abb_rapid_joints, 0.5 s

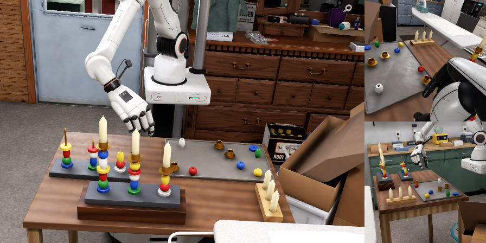R joints 37 28 108 29 74 -117, 516 -133 118, -21 31 -93, 81 59 1, 22, tips 21 36 177, 21 98 179, 9 62 105, -14 57 94, -31 55 85. Torso joints 536. Camera 1935 -219 874, -88 14 -45, 12 99 8
MoveAbsJ [36.6,28.2,107.9,28.5,74.1,-116.6], vmax, fine, tool0;
g_MoveTo 22.4;
Set_thumb [21.2,36.4,176.7];
Set_index [21.2,98.2,179.0];
Set_middle [9.2,61.9,105.1];
Set_ring [-13.8,57.4,93.6];
Set_little [-30.6,55.4,84.7];
Set_torso [535.7];

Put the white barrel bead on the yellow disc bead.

MoveAbsJ [27.9,25.8,120.9,36.5,68.1,-121.2], vmax, fine, tool0;
g_MoveTo 22.2;
Set_thumb [21.0,36.1,176.7];
Set_index [20.9,98.1,179.1];
Set_middle [9.0,62.2,105.1];
Set_ring [-13.9,57.8,93.0];
Set_little [-29.9,55.2,84.0];
